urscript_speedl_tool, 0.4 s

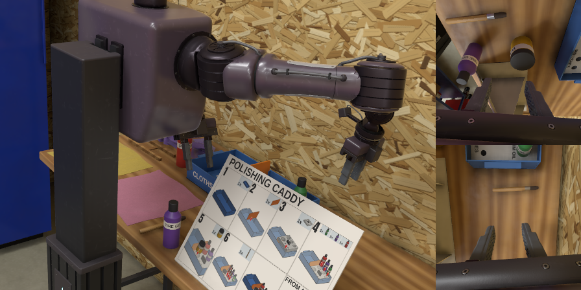R 389 624 1326, -14 98 15, 74 0 67, 40. L 5 659 1408, 20 89 -40, 89 0 45, 50. Base. Camera 846, 3 39 92, 100 -8 0

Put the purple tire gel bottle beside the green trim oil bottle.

speedl(in_tool([0.000, 0.000, 0.000, 0.00, 0.00, 0.00]), a=5) # right
rq_move(163) # right
speedl(in_tool([-0.051, -0.141, 0.043, 0.28, -0.02, 0.55]), a=5) # left
rq_move(139) # left
set_base([0.000, 0.000, 0.000])
